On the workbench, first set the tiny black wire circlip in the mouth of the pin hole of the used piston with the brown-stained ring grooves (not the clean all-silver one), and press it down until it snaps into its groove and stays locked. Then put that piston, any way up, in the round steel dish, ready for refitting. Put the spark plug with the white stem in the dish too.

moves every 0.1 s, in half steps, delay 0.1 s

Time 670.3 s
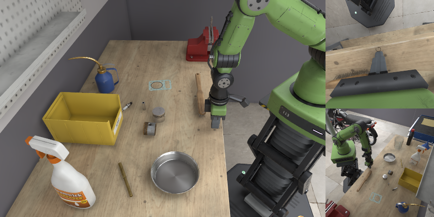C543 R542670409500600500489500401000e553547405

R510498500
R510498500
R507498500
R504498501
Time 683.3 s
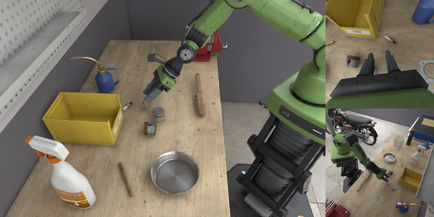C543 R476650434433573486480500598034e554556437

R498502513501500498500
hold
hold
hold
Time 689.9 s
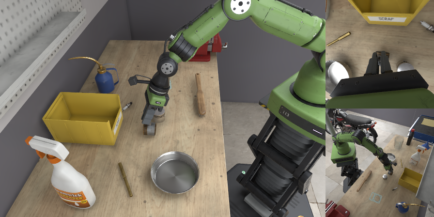C543 R477654403461591484482510598012e548558420

R500496500501498513500
R504496501501500523500
R507494500502500528500
R507494500504500529500
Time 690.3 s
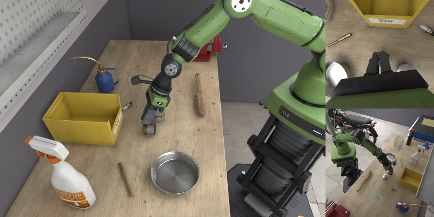C543 R476654403454587484480508598012e549556421

R507494500504500529500
R508496498502500528500
R506498499501500523500
R504498501501500516500
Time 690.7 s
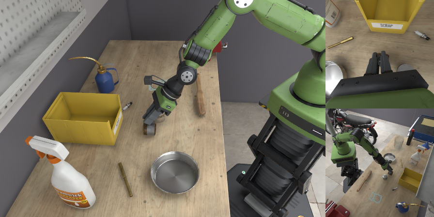C543 R478653403436575486479501598012e550555422

R504500501502500508500
R504502501
R503502499
hold
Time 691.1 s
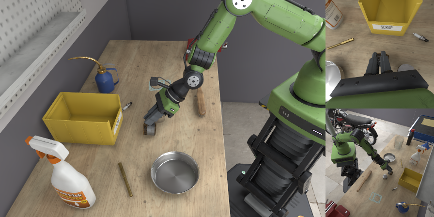C543 R478653403430571487479498598012e550556422

R502508501500500500500
hold
hold
hold
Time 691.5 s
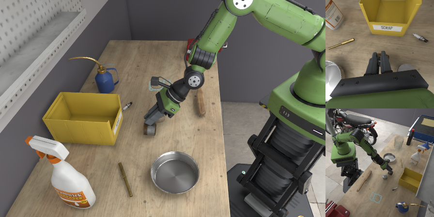C543 R478653403429570487479498598012e550556422

R502502501
R502494501
R502486501
R503478502
R504470512
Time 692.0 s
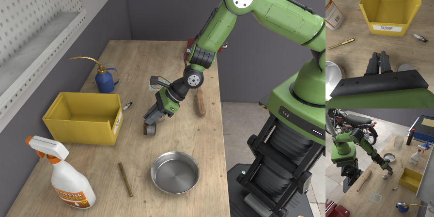C543 R478652403430570487479498598012e550554422

R499468526
R488480553499500497500
R481494577499500494500
R477500593499500494500
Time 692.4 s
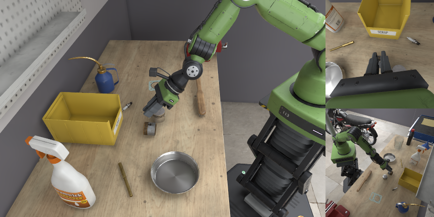C543 R477647409431571487480498598012e553551426

R476502595498500496500
R478510592498500496500
R480520581499500497500
R488536553
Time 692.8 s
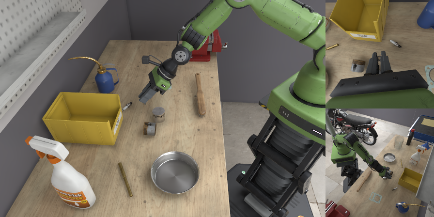C543 R472649429434574486480500598012e554557437

R496550524500500500500
R501548506
R503536499
R503524499
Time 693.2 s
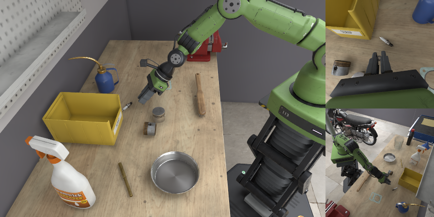C543 R470659436435574486479500598012e551566442

R503516499
R504514498
R503510499500500500519
R503506499
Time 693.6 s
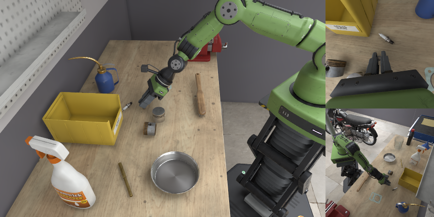C543 R470664436435574486479500598012e550571442

hold
hold
hold
hold
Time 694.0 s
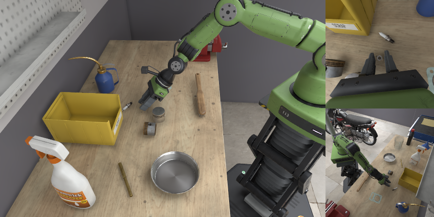C543 R470665436435574486479500598031e550572442

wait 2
R506472502
R511448498502500501509
R521430483506502502500
R528426463511506502531
